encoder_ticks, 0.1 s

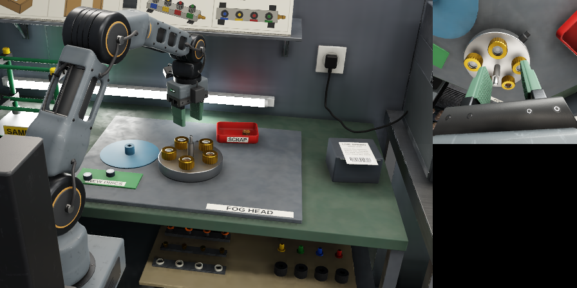R joints 20 29 85 0 66 108, 534 -175 131, 0 -1 -100, 79 -62 0, 47. Torso joints 454. Base. Camera -670 -404 698, 88 11 -47, 14 -99 3
2278,2379,3018,2044,2794,3278,47,454,0,0,2048

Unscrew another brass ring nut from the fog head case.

2327,2394,2985,2044,2812,3508,47,454,0,0,2048
